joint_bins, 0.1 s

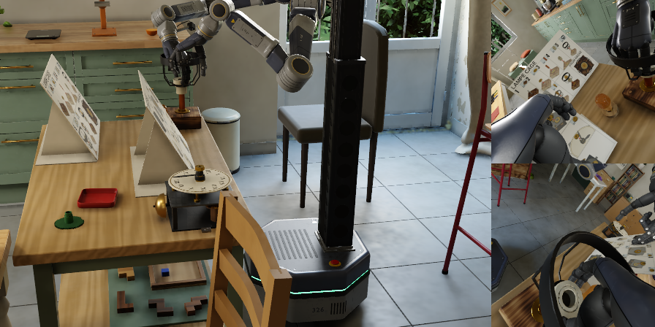R joints 11 77 -84 58 110 -74 -71, 505 40 977, 0 -1 -100, -36 93 -1, 53, tips 15 13 124, 24 82 125, 6 81 125, -10 40 62, -21 40 56. L joints 66 56 -58 108 59 -89 2, 482 281 1061, 0 0 -100, -94 34 0, 74, tips 15 -2 125, 24 -91 126, 6 -91 126, -10 -40 66, -21 -39 59. Torso joints 641. Base. Camera 577 2427 1576, -12 -92 -36, -99 13 1

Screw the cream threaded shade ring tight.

138 132 117 147 116 151 170 102 128 128 128 128 128 128 128 128 128 128 128 127 128 128 128 128 128 128 128 128 128 128 196 128 128 128 128 128 128 128 128 128 128 128 128 128 128 128 128 128 128 128
